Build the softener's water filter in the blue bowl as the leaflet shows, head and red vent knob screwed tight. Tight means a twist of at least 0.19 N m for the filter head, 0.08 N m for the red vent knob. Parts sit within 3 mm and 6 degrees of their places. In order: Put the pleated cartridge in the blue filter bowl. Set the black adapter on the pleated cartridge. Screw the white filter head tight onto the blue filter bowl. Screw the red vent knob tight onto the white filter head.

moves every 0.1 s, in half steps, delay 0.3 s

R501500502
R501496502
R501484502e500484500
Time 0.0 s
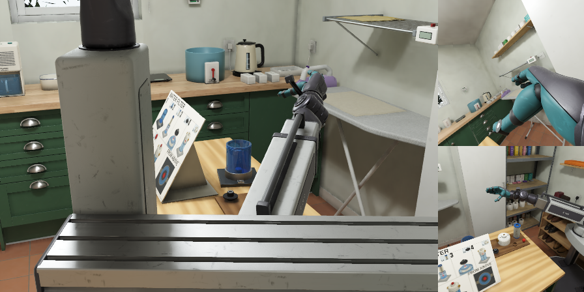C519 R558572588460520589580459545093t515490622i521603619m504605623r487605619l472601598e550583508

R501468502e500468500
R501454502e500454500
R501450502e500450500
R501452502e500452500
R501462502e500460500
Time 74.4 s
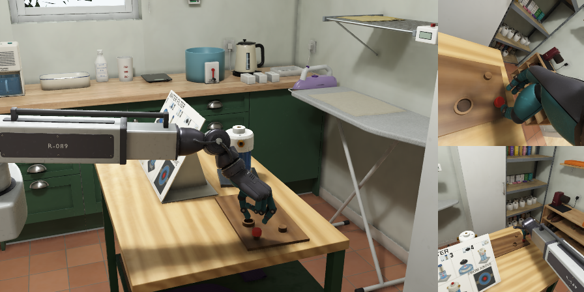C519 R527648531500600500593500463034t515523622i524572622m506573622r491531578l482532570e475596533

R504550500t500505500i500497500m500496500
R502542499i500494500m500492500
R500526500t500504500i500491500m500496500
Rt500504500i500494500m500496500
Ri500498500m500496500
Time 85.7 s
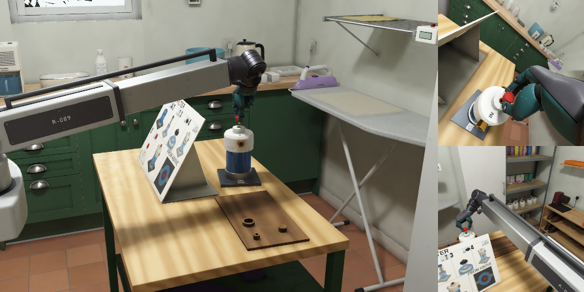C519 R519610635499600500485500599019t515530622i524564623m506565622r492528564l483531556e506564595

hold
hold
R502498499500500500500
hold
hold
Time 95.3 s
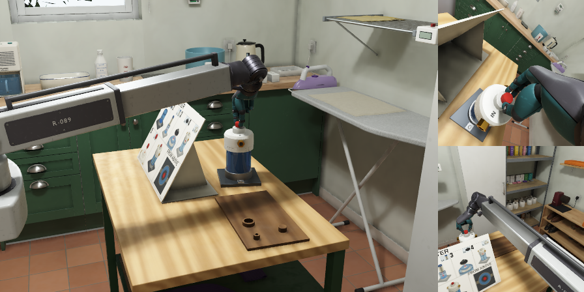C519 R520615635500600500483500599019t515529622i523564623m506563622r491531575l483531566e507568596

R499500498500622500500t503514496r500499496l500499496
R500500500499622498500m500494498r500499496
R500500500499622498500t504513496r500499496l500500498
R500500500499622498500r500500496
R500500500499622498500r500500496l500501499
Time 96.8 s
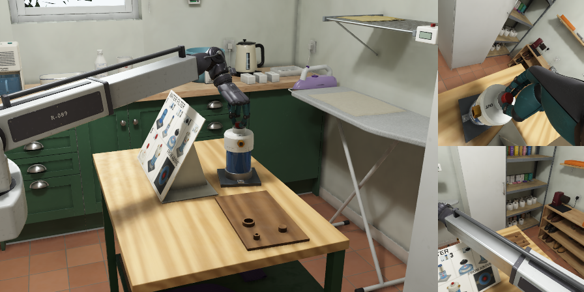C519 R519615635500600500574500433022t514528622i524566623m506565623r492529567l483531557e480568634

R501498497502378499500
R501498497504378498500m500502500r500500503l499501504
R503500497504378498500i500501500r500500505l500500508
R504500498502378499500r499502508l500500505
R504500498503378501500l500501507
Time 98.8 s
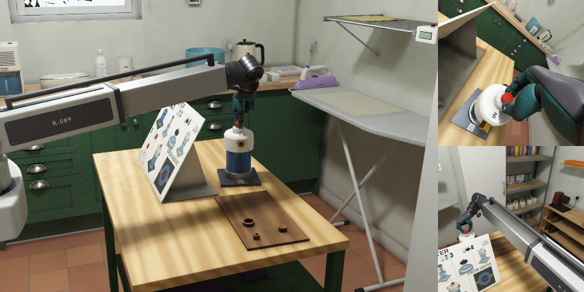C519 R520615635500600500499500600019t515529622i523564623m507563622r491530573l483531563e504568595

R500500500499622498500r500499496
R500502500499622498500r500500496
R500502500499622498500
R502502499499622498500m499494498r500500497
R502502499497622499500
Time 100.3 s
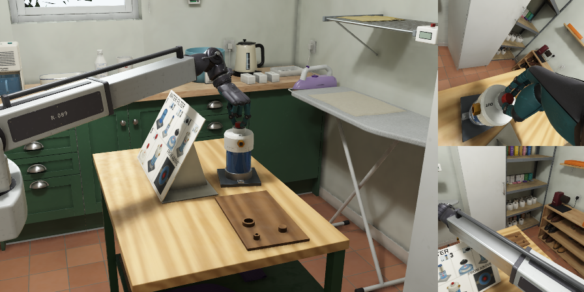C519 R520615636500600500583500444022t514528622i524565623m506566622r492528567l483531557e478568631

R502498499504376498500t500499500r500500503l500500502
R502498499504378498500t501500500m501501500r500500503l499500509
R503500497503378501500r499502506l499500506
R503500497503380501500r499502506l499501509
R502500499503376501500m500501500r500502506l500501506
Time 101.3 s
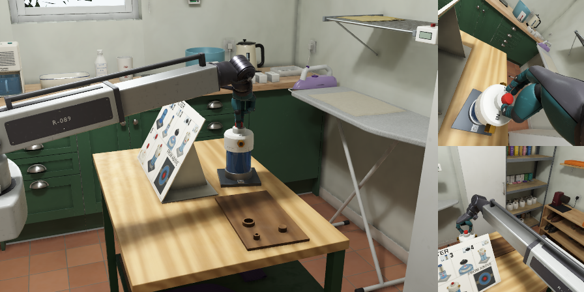C519 R519615636501600499502501600028t515526622i524569623m507569622r491531578l482532569e498568595

Rt500506498m500499499r500500498l501500500
Rt500511497i499497499m500497499r500499496l501500497
Rt500508498i500498500m500498500l502499496
Ri500498499r500499496l502499496
R501498502501526502500t500509497i500497499m499498499r500499496l502500496
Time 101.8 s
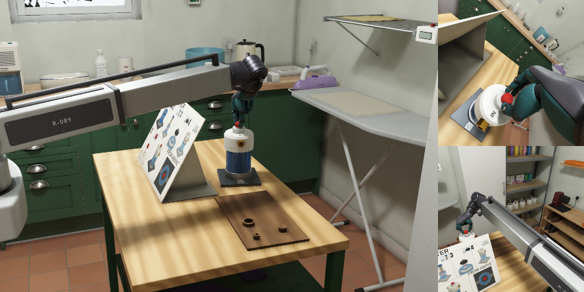C519 R519615635501600500477500597022t516528622i524565623m507565622r491531578l482532570e508568596

R500500500500572500500t501511497i499496499m499497499r500499496l501499496
R500500500500608500500t501513496i499496499m500497499r500499496l501499496
R500500500500620500500r500499496l501499496
R500500500500622500500i499495499m500497499r500499496
R500500500499622498500t503512496r500499496
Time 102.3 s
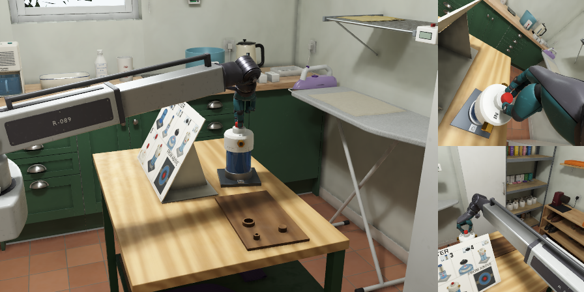C519 R520615635500600500510500599019t514529622i524564623m506563622r492529572l484530563e502568595

R500500500499620498500r500499496l500501499
R500500500499620498500r500500496l500501499
R501500502499622498500
R501500502497622499500
R502500499497622499500
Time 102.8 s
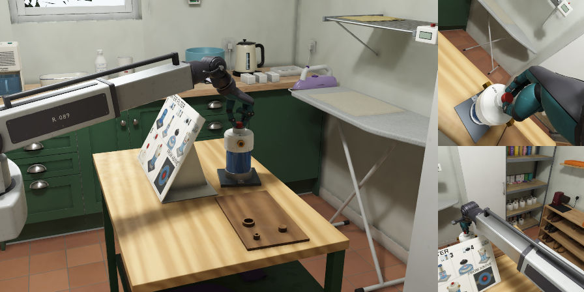C519 R519615635498600500593501537019t514530621i523565623m506564622r492528567l484530558e478568603

R502500499497622499500t504511497r500500497l500501500
R502500499497598499500t502506498i500497499m500498499r500500499l500501500
R503500501496558500500t499500500i500499500m500501500r500500501l500500501
R504500498498508501500t500499500i500501500r500500501l500499501
R504500498498470501500
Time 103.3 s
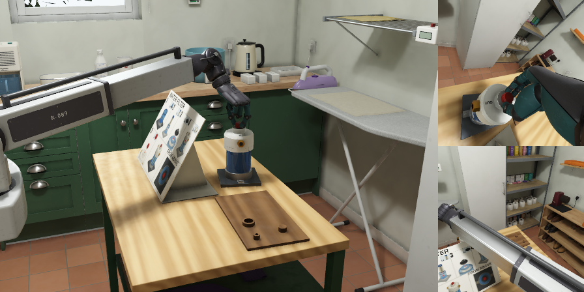C519 R519615635500600501577501436019t515530621i523565623m506564622r492528565l483531557e477568628

R501500497500434500500t501499500i500501500m500501500
R501500497500402500500t500499500i500502500
R501498497500384500500t500497500i500502500m500503500
R502498499502380499500t500498500m500502500
R502498499502378499500i500501500r500500503l500500502
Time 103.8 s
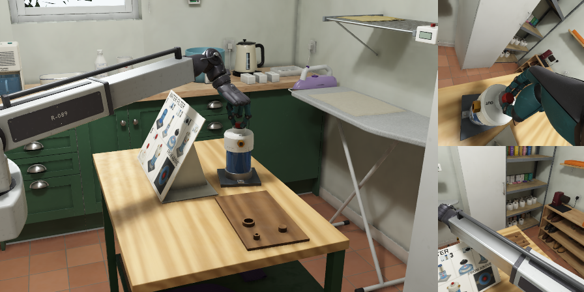C519 R519615636500600500588500452023t514528622i524566623m506566622r492528567l483530558e477568630

R501498497503378501500t500499500i500502500m500501500r500501506l500501505
R503498497504378500500m500502500l500500507
R504498498504378500500t501499500r499502507l500501509
R504500498503376501500r499501503l500501504
R502500499503376501500r500501503l500501503
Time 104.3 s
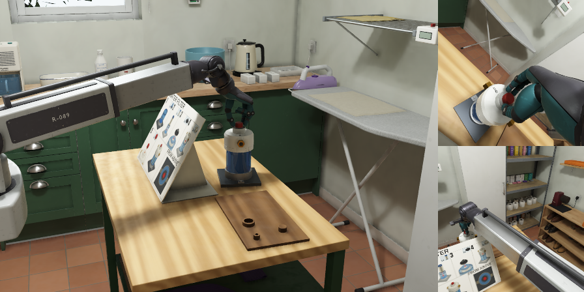C519 R519615636499600498584501555028t514526622i524569623m506569622r492529571l483531561e477568605

R502498499503390503500t500503500i500498500m501498500r500501502l499501504
R502498499503414503500t500504500i500496500m501497500r500501502
R501498497503444503500l500501503
R501500497501474502500t500499500i500496500m500497501
Ri500496500m500497501
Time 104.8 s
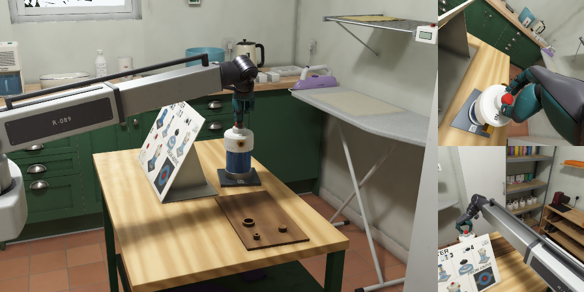C519 R519615636501600499495501600028t515526622i524569623m506569622r492531577l482532569e500568595

Rm500496500
R500500500501500502500t500506499i500499500m500499499r500500499
Rt500511498i499497499m499498499r500499496l501499497
Rt500507498i500499499m500500499
R502500499500526500500t500507498i500497499m500498499r500499496l502499496
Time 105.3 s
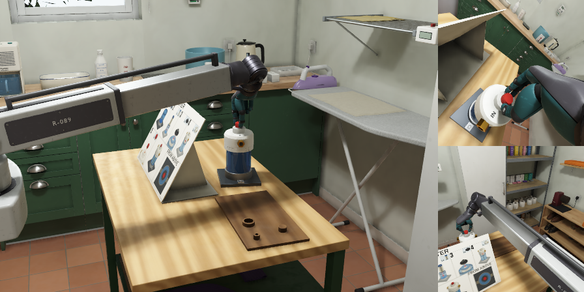C519 R519615636501600500478500597023t515526622i524564623m507564623r491531578l482532570e507568596

R502500499498572501500t501508498i500496499r500499496l502499496
R500498500498606501500t501509498i499495499m500497499r500499496l502500496
R500498500500618500500t502510497r500499496l501499496
R500500500501622497500t503512497i499495499m500496499r500499496l501500496
R500500500501620497500t503513497i499494499m499495499r500499496
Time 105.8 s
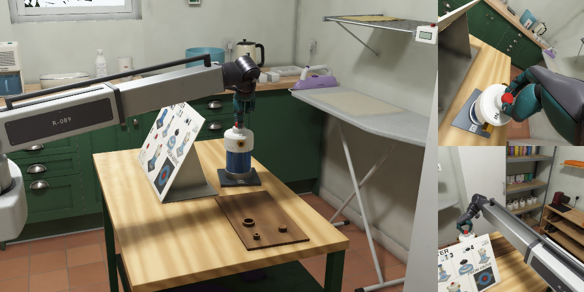C519 R519615635499600499510501599020t514529621i524563622m506564622r492530573l483530565e502568595

R500500500499622498500i499493499r500499496l500500498
R500500500499622498500t503512496r500499496l500500498
R500500500499622498500m500495498r500500496
R502500499497620499500
R502500499497622499500i498492498r500500497l500501499
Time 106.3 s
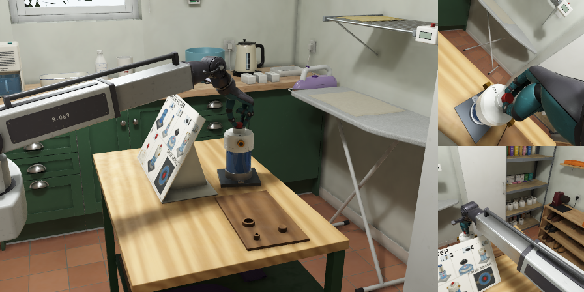C519 R519615635499600500593501537019t514530622i524564623m506564622r492528568l483530559e478568603

R502500499497624499500
R500500500497598499500t502506498i499496499m500497499r500500499
R500500500496554502500t500501500i501500500m500501500r500500501l500499501
R501500497498508501500t500499500i501500500
R502500499498470501500i500501500
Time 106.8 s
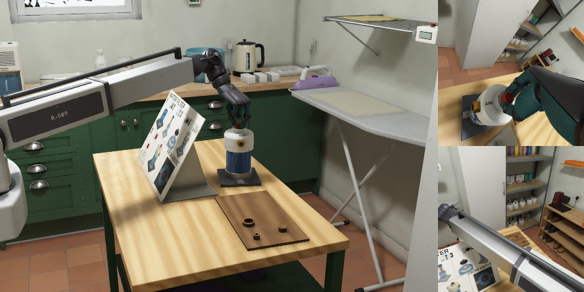C519 R519615635501600501577500436019t515530621i523564623m506564622r492528565l483531557e477568629

R502500499500434500500t500499500m500501500
R502500499501402502500t500499500i500501500
R501500497500384500500t500496500i500503500m500504500
R501498497502378499500t500497500i500503500
R501498497502378499500m500502500r500500501l501500501
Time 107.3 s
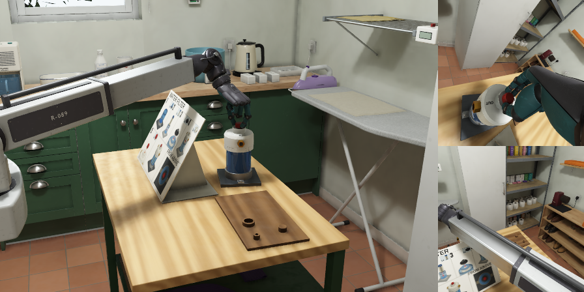C519 R519615636500600500587500451023t514528622i524566623m506566623r492528566l483530558e477568630

R503498497502378499500i500503500r499502505l500501505
R504498498504376500500i500502500r499501506
R504498498504378500500m500501500r500500505l499501508
R502500499503378501500t501500500r500500505l500501505
R502500499503378501500r500501503
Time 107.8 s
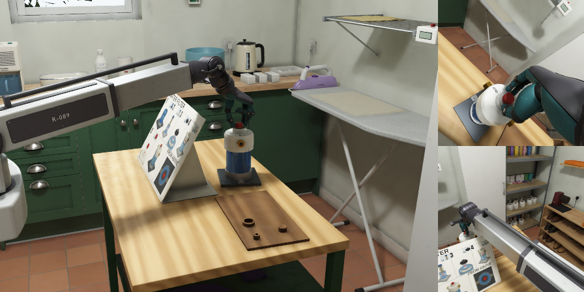C519 R519615636500600498583501556029t514525622i524570623m506569623r492529569l483530560e477568605

R502498499503390503500t500503500i500495500m501497500r499502504l500502505
R502498499503412503500t500504500i500494500m501496500l500501505
R501498497502444504500t500499500i499494499m500496500
R501500497502474504500i499496499m500496500
R502500499t500502500i500499500m499500500
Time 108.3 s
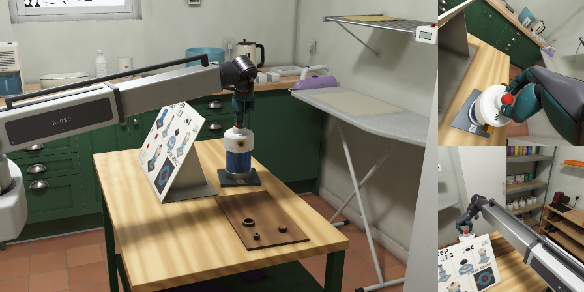C519 R519615636501600499495501600027t515526622i524568623m506569623r491530577l482532568e500568595

Rt500508498i500497500m500499499r500500498l501500499
Rt501513497i499495499m500497498r501499496l501499496
R502500499500526500500t501514496i499494498m500495498l502499496
R502500499498572501500i499494498r500499496l502499496
R500500500498606501500i499493499r500499496l501499496
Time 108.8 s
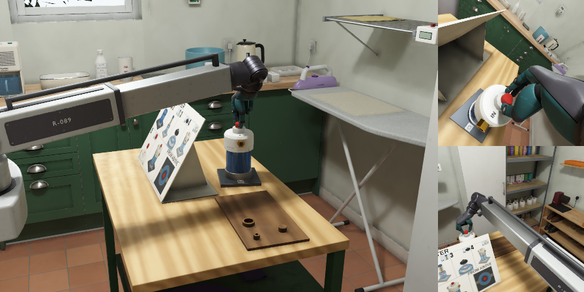C519 R519615636500600500477500597022t515527622i524563623m506565622r491531578l482532569e508568596

R500498500500620500500r500499496l501499496
R502498499501622497500r500499496l501499496
R502500499499620498500r500499496l501500497
R500500500499620498500r500499496
R499500498499622498500t503513496m500497499r500499496l500501498
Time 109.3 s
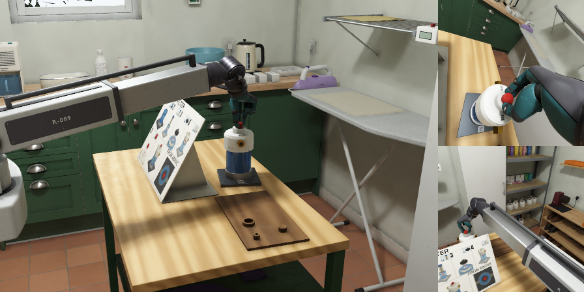C519 R519615636499600500551501586019t514528621i524562623m506563621r492529572l484530562e491568595

R501500497499622498500
R501500497497624499500t504512497m500496499r500500496l500501499
R502500499497622499500
R502500499496622500500
R501500497496598500500t502506498i499496499m500498499r500500499
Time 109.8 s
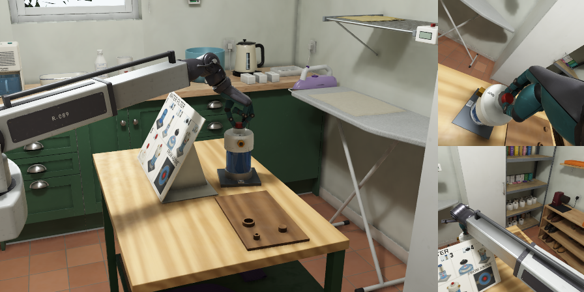C519 R520615635499600501600501495019t514529621i524562623m506564621r492528567l484531558e474568612

R500500500498554501500t499500500i500501500m500501500r500500501
R501500497498510501500
R501500497498470501500t500499500m500501500
R502500499500436500500i500501500
R502500499500404500500t501499500m500501500
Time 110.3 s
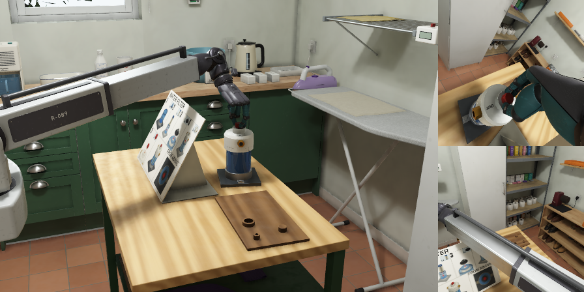C519 R519615635500600501567500426021t514528622i524564623m506565622r492528567l484531557e480568634

R501500497500386500500t500497500i500504500m500503500
R499498498502380499500i500503500
R501498497504380498500t500499500r500500501l500500502
R502498499504380498500i500503500r499501505l499500502
R504498498503380501500m500501501r499502505l499500508
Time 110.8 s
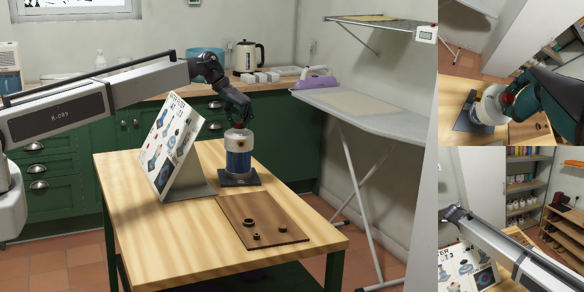C519 R519616635499600499600501491026t514526622i524567623m506567622r492528567l484531558e474568620

R504498498503380501500t501500500r500502506l499501507
R504498498504392500500t501504500i500494500m500499501r500502507l499501510
R502498499504414500500t501505500m500496500
R501498497503446501500t500502500i500494499m500495500l500501504
R504498498503474501500m500499500
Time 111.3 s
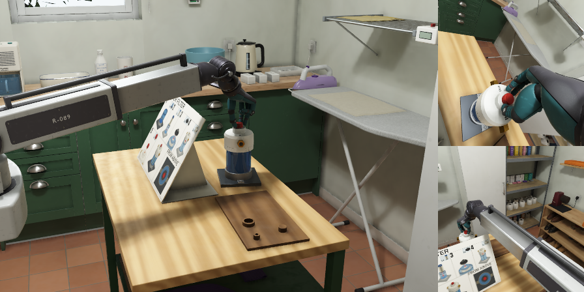C519 R519616636500600498555501583029t515525622i524570623m506569623r492530574l482531565e484568598

R502500499t499505498i499497499m500499499r500500498l501500499
Rt500511497i499495499m500497498r500499496l501499497
Rt500510497l502499496
R502500499501520502500t501513497i499494499m500496499r500499496l502499496
R502500499499556503500t501514496i499493499m500496499r500499496l502499496
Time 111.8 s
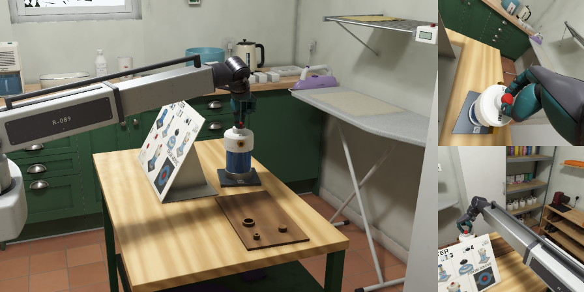C519 R519615636501600500525500597021t516527622i524563622m506565622r492531578l482532570e495568594

R502500499498582501500t501515495i499492498r500499496l501499496
R502500499499592498500t502516495i498491498m500494498r500499496l501499496
R502500499499592498500t502518493i498491497m500493497r500499496
R504500498500592500500t503519493i498489497m499492497r500499496l500500498
R504500498500592500500r500499496l500500498
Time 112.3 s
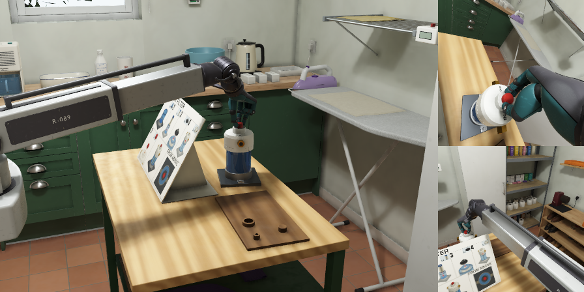C519 R519615636499600500562501578019t515529622i524562623m506564622r492530572l484530563e487568596

R504500498497594499500r500499496
R504500498497584499500
R501500497497570499500r500500497l500501499
R501500497497558499500
R501500497498554501500
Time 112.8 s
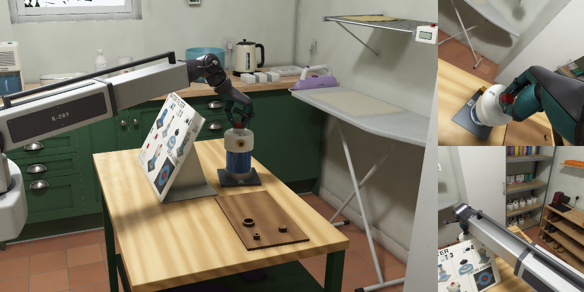C519 R520615636499600501600501507018t515529622i524561623m505563622r492528567l484530559e474568611

R503500497498544501500t504519494r500500497l500501500
R503500497498528501500
R501500497500512500500
R501500497500504500500
Rt506518493r499501498l501500500
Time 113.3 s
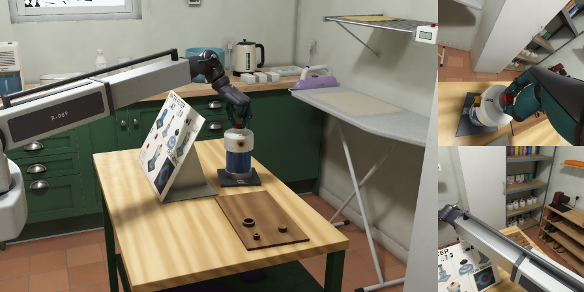C519 R520615636500600500592500461018t513529622i524561623m505563622r492528565l483531557e475568624

hold
hold
R501500497501516502500t507518494
R501500497501534502500
R501500497500542500500
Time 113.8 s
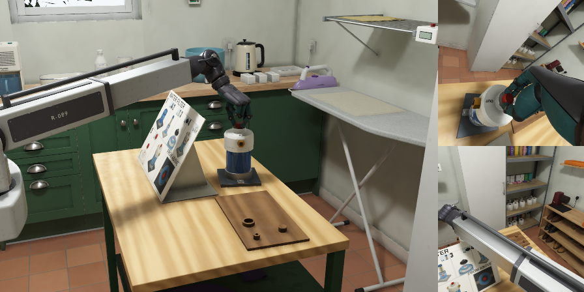C519 R520615636501600500591500458018t513530621i524561623m505563622r492529564l483531556e475568626

R501500497498540501500
R501500497498528501500
R501500497500516500500
Rt509519493i497489497m500492497r500500499
hold
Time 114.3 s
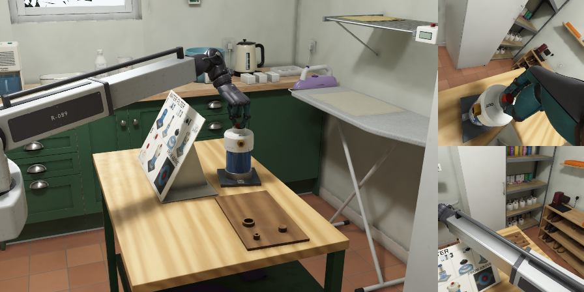C519 R520615635500600500575500434017t513530622i524561623m506563622r492529564l483531556e478568632

hold
Rt505509498i499495499m500496499
R501496497t499500500i501500500m499500500r499500500l499500500
R501484497t500499500m500501500r499500500l499500500
R499468498502502499500i500501500r500501500l501500500
R494446500512502487500t500500499i499502500m500501500r501500500l501500500
R486436508521500472500t501497500i499506500m500504500r500500503l501500504
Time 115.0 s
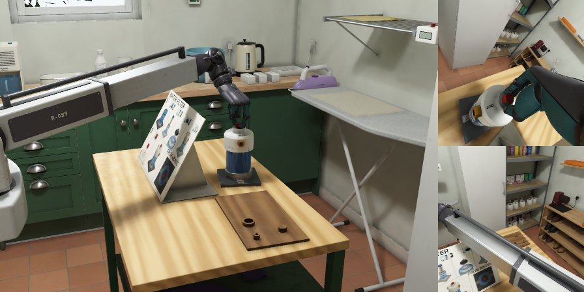C519 R520615636501600500572500431019t513529622i525561623m506564622r492529564l483531556e479568633

R478438515528500463500t501494500i500509500m500508500r499501507l500499507
R475446519530500462500t502491501i500510500m501510501r499501506l500500506
R481454517524500469500t501492500i500510499m501509500l500501508
R487462512517500478500t501495500r500501503l500501505
R496478506510500487500m500502500r500501503
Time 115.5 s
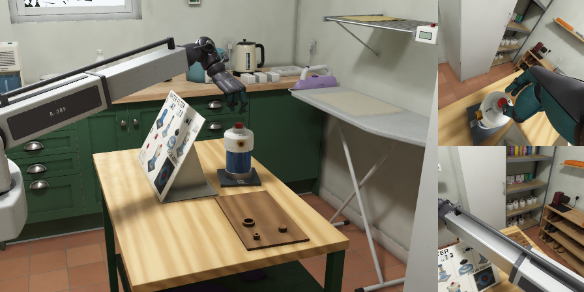C519 R518602638517598513571497430027t513526621i524567624m506569622r492529568l483531559e470559630

Rr500501503l500501502
Rr500501503l500501502
Rr500501503l500501502
Rl500501502
Rl500500503
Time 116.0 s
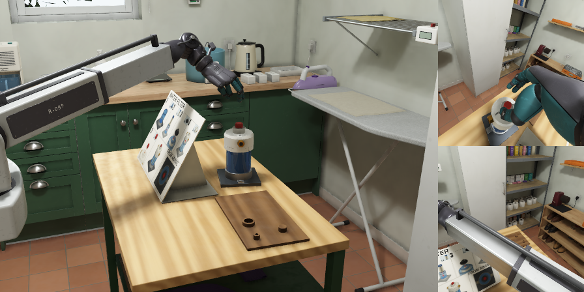C519 R515594641534590526570493429044t515518622i524577623m506578623r491531575l482531566e460557626

hold
hold
hold
hold
hold
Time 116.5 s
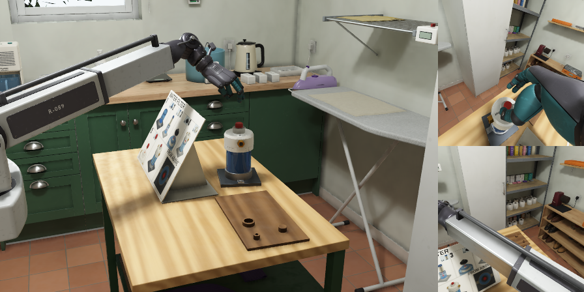C519 R515594641534591526570493429045t515518622i524577623m506578623r491532578l482532570e460557626

hold
hold
hold
